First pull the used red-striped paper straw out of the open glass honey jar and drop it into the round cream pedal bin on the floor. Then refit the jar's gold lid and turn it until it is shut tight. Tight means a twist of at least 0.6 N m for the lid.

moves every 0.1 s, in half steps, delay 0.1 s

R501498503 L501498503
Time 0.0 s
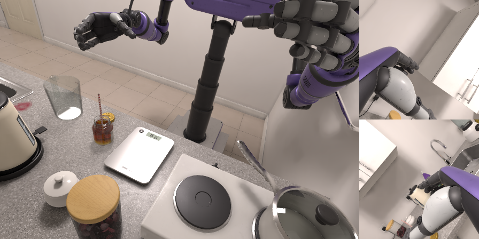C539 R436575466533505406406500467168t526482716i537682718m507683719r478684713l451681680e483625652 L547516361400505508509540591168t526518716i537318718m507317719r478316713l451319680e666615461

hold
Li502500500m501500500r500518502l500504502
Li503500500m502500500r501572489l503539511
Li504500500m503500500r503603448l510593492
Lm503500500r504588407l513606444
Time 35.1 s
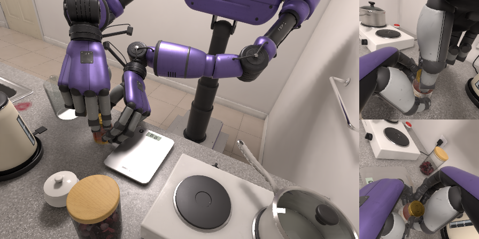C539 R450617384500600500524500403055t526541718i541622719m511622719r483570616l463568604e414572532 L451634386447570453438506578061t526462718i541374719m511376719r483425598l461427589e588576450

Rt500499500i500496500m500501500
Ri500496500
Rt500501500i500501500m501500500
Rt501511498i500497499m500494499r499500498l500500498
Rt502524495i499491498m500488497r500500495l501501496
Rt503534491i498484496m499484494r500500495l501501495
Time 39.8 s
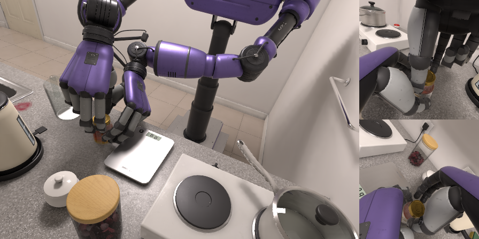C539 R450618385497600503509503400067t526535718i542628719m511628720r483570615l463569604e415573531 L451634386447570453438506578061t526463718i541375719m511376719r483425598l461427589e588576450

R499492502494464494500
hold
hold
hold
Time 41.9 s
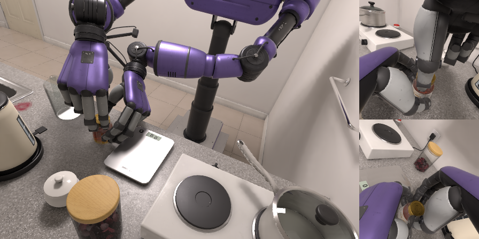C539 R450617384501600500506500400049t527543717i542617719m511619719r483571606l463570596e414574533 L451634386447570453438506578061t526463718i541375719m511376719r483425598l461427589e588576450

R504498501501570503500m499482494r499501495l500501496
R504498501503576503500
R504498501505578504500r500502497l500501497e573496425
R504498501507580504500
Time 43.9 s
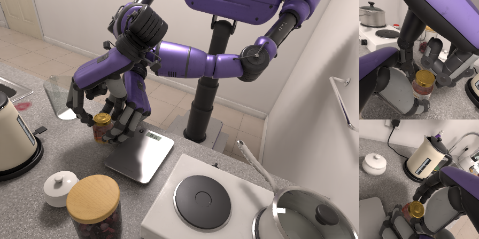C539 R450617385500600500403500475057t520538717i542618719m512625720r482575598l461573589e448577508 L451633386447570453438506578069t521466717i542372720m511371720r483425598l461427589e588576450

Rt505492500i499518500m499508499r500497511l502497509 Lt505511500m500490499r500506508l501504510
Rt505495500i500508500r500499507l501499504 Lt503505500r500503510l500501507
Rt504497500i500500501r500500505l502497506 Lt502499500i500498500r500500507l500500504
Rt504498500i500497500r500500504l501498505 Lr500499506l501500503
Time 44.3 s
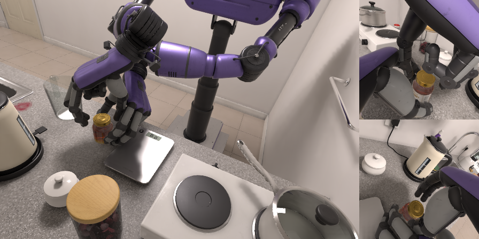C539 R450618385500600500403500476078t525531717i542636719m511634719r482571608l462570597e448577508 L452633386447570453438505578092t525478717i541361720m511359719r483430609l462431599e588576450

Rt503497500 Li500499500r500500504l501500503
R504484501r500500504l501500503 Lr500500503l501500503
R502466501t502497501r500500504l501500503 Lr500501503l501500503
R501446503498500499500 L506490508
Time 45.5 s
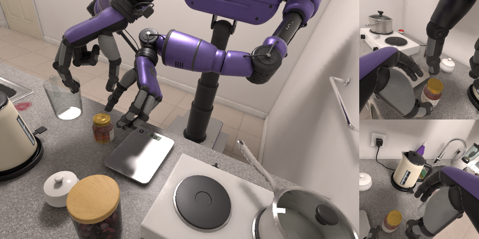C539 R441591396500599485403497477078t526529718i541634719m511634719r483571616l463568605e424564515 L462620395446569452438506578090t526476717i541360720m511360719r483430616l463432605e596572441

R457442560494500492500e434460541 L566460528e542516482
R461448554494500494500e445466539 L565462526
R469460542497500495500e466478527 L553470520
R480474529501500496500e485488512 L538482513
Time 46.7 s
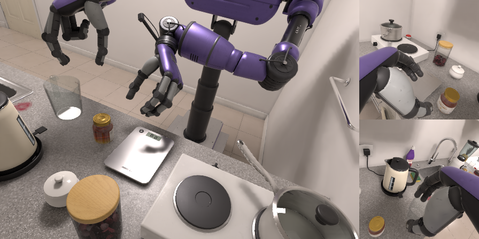C539 R431577410505597477403500477078t526529718i541634719m511634719r483571616l463568605e404556531 L480610402447570452438506578090t526476717i541360720m511360719r483430616l463432605e609575435

hold
hold
hold
hold
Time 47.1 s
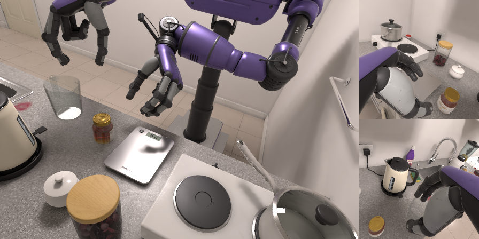C539 R431577410505597477403500477078t526529718i541634719m511634719r483571616l463568605e404556531 L480610402447570452438506578090t526476717i541360720m511360719r483430616l463432605e609575435

hold
hold
hold
hold
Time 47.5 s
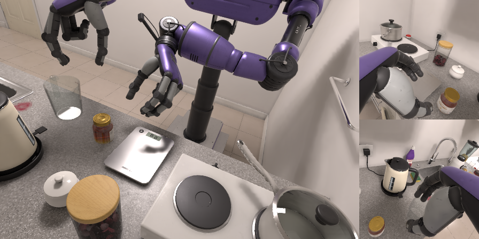C539 R431577410505597477403500477078t526529718i541634719m511634719r483571616l463568605e404556531 L480610402447570452438506578090t526476717i541360720m511360719r483430616l463432605e609575435

hold
hold
hold
hold
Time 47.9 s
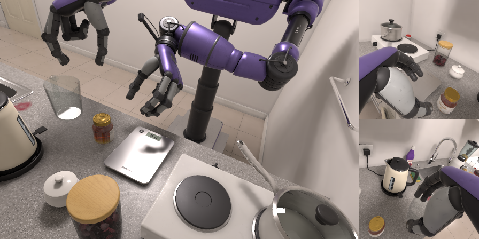C539 R431577410505597477403500477078t526529718i541634719m511634719r483571616l463568605e404556531 L480610402447570452438506578090t526476717i541360720m511360719r483430616l463432605e609575435

done
